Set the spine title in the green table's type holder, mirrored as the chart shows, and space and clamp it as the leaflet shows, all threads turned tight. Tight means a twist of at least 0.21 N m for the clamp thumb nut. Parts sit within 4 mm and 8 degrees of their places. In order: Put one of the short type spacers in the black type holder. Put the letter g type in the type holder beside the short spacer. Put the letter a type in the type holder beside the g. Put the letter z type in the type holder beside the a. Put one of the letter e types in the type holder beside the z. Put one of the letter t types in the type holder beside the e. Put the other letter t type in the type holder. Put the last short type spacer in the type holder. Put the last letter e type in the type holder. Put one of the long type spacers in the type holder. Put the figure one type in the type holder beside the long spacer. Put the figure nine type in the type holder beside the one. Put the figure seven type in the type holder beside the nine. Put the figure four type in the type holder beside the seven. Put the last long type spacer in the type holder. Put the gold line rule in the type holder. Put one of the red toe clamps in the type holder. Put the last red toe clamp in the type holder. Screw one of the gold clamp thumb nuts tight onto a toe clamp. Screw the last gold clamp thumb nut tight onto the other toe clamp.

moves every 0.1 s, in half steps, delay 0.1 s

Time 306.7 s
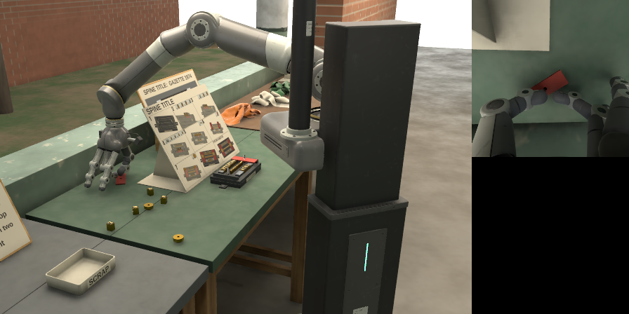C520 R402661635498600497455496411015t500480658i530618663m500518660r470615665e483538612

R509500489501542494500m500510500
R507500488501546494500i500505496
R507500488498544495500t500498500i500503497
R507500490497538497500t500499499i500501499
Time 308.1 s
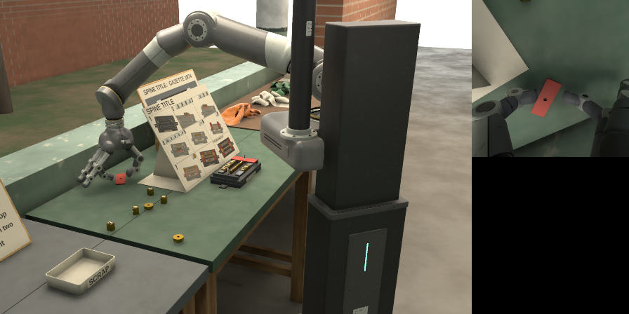C520 R405661631502600496416499445042t500466658i530625657m500531660r470624657e481537607

R501516498
R500514500
R500510500
R502506501500498500500
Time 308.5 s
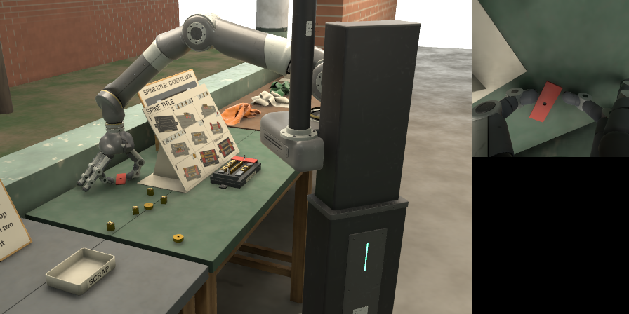C520 R405664631502600496416499445042t500466658i530625657m500531660r470624657e480539607

R509502504500492500500
R518500508500488500500
R521500511500484500500
R519500512500482500500
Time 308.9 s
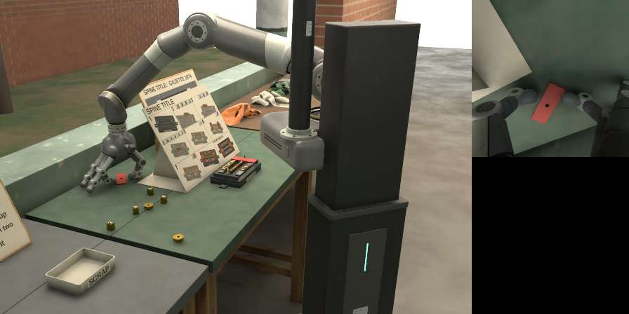C520 R408665632502600496420499440042t500466658i530625657m500532660r470624657e481538608

R515500511500482500500
R514500508500482500500
R513500510500482500500
R510500511500484500500
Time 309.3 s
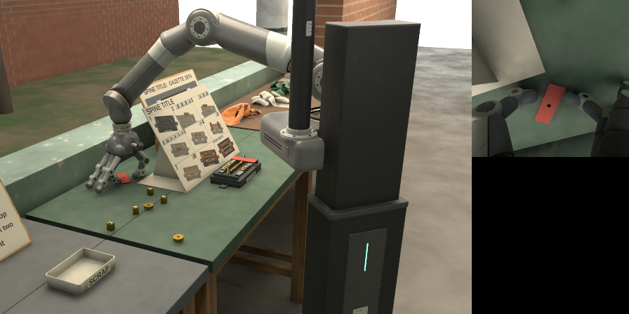C520 R411665634503600496430499429042t500466658i530625657m500532660r470624657e483536610

R508500508500488500500
R505500504500492500500
R503500503
hold
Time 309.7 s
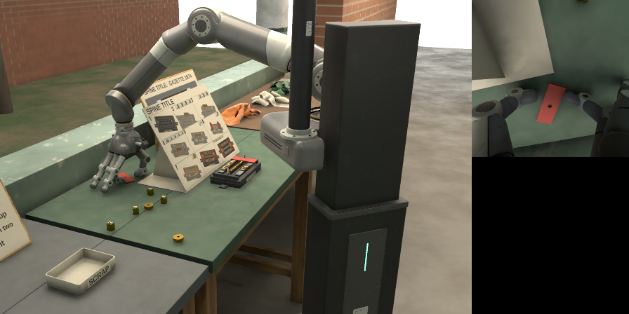C520 R412665635503600496436499423042t500466658i530625657m500532660r470624657e484535612

hold
Rm500499501
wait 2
R499490497
R497476497t500501500m500499500
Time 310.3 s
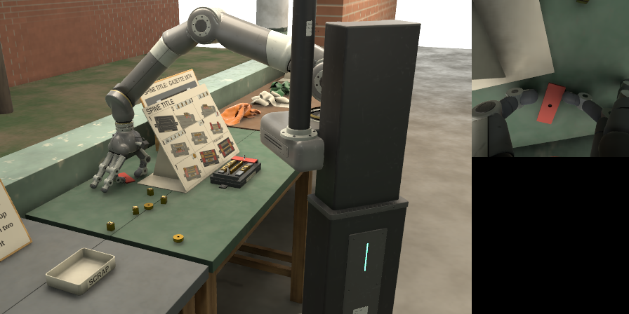C520 R412665635503600496436499423042t500466658i530625657m500531661r470624657e484535612

R494458498
R491444501t500504500m500496499
R476432509t500502499i500498501m500496498r500499500
R465434515500504500500t500503500i500500499m500498500r500500499
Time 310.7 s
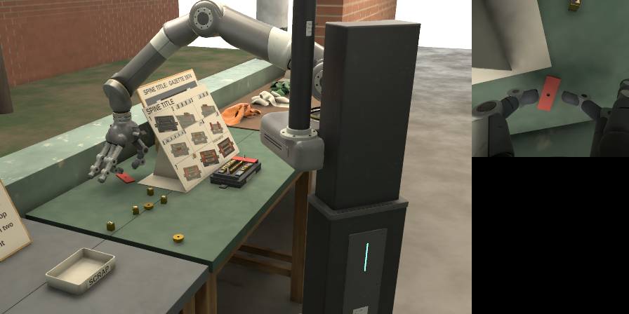C520 R410654636503600496436499423038t500468658i530625657m500529660r470624657e485530611

R479480513502520501500t500501500i500499500m500498500r500500499
R501534507505534504500t500501500i500502499m500500501r500504496
R509550504505532504500i500500501m500497499r500504496
R507536505503520503500t500501500i500501500m500501500r500505496
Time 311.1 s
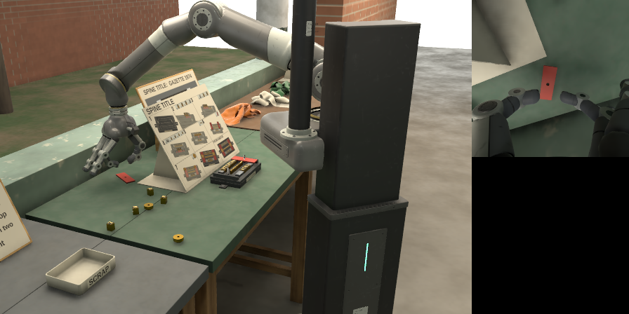C520 R407653638501600498424499435034t500470658i530625656m500527660r470619662e485530610

R502524505503510503500m500501500
R500518504
R501510503500502500500r500504496
hold
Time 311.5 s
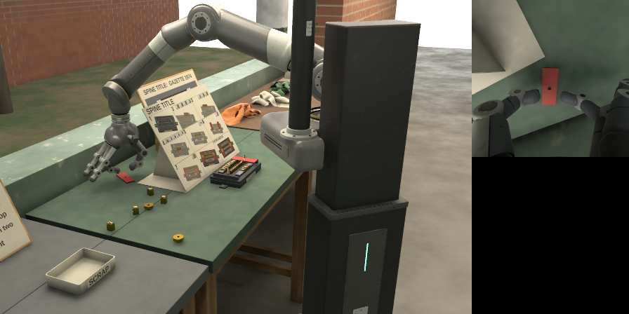C520 R407659639499600500420499441034t500470658i530624658m500527660r470622659e484532610

hold
Rr500504496
R500500500r500503497
hold
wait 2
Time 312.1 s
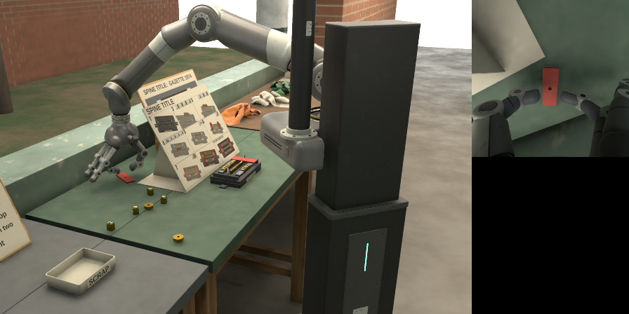C520 R408659639499600500419499441034t500470658i530624658m500528660r470621661e484533610

R498512499r500503497e496508494
R498524499500498500500i500501499r500504496e492516492
R499528497t500502499i500499500m500497499r500503497e492520499
R501526498t500501500i500501499m500500501r500505496
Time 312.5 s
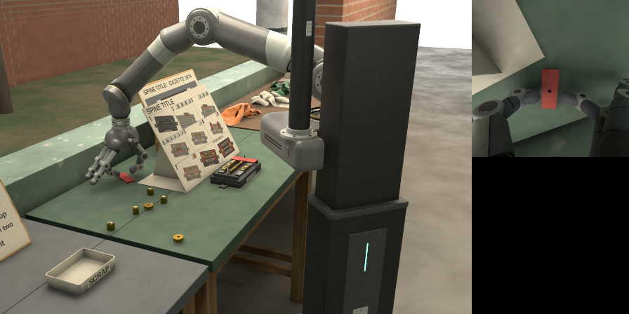C520 R407662639499600500420499440034t500470658i530623659m500527660r470620661e483535609

R502516501t500502499i500501499m500497499r500504496
Rt500499500i500504496m500500501r500505495
Rt500501500i500503497m500497499r500503497
Rt500503501i500504496m500497501r500505496
Rt500505500m500495500
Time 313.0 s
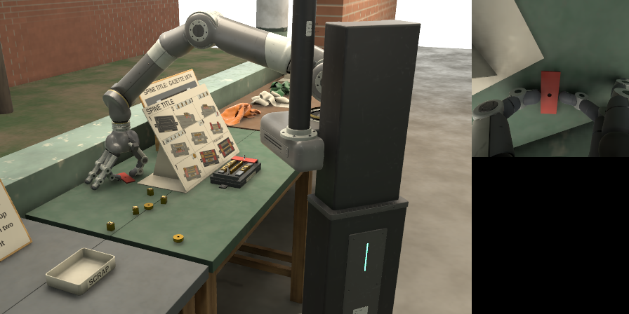C520 R407665639499600500420499440031t500471657i530620661m500525660r470620661e482537610

Rm500495500
Rt500499500m500499500
Rt500500499i500503497m500497498r500501499
Rt500502499i500499501m500495498r500496503
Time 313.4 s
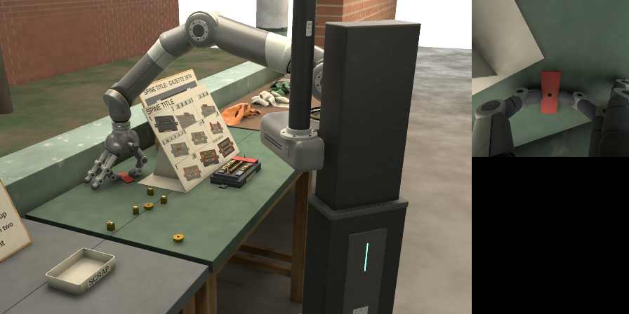C520 R407665639499600500420499440025t500474658i530620661m500522660r470623659e482537610

Rt500502499i500496503m500496498r500493506
Rt500503499i500495504m500496499r500493505
Ri500495504m500496499r500495503
Rt500504499i500494504r500495503
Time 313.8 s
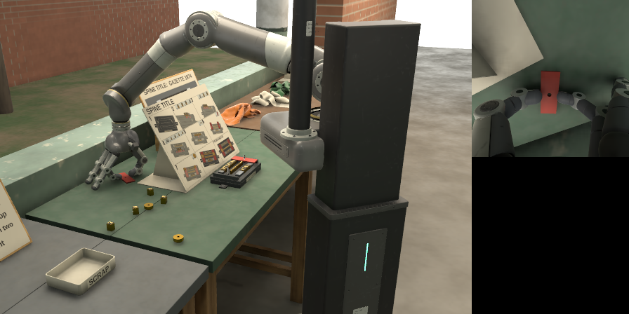C520 R407665639499600499420499440024t500474658i530617664m500521659r470617664e482537610

Rr500492505
Rm500495498r500492505
R502500501i500492505r500492505
R502494501i500492505r500492505
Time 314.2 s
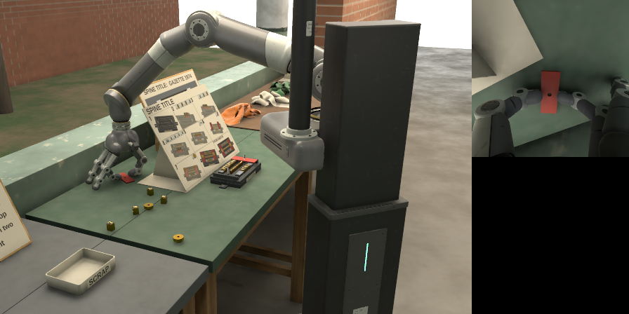C520 R407664639498600499420498440024t500474658i530614666m500521660r470613666e482537610

R502480501i500492505r500492505
R503462499i500492505r500492505
R503444488i500494504r500493504
R506436472
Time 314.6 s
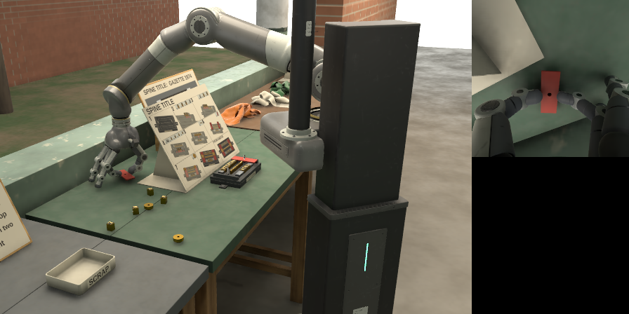C520 R407660639499600499420499440024t500474658i530605671m500521660r470604671e483533610

R515450435
R524468399501498498500i500500499
R531474383
R535472382500498500500i500499500
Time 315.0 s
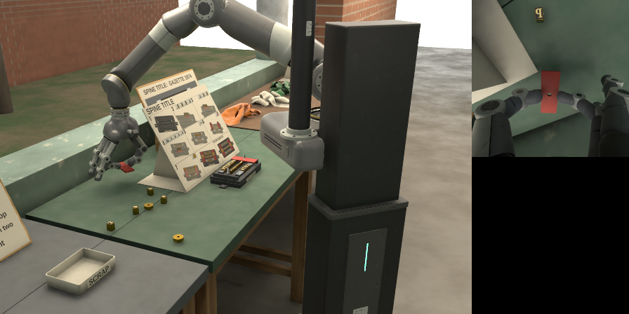C520 R411650625499600500420499440024t500474658i530601674m500521660r470600674e486520602

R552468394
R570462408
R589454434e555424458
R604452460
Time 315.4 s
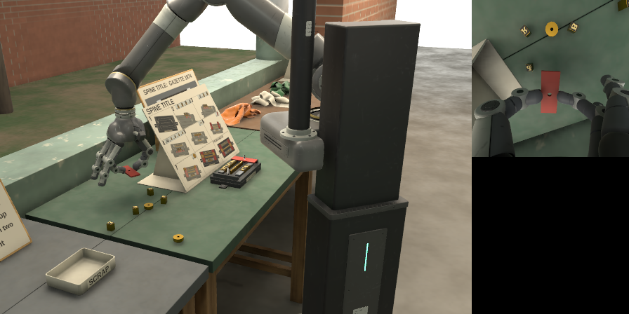C520 R422643601498600500421499439024t500474658i530601673m500521660r470600674e494505590

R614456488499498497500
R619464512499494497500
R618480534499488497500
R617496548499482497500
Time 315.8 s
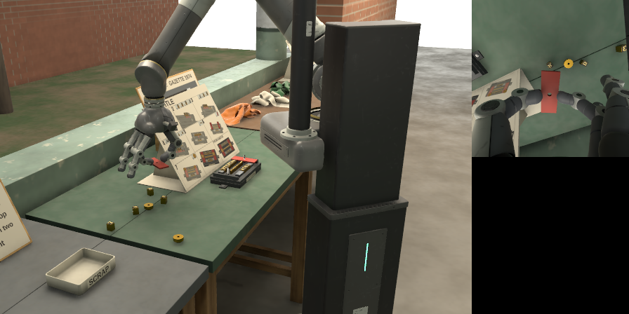C520 R446633597498600500422499437024t500474658i530601673m500521660r470600674e510488587

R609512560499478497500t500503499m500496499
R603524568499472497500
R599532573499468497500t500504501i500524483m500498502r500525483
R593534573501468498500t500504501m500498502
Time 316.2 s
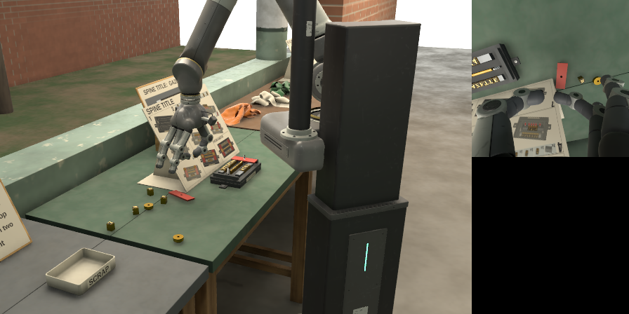C520 R471635609498600499434498425015t500478657i530600673m500516658r470600674e522482595

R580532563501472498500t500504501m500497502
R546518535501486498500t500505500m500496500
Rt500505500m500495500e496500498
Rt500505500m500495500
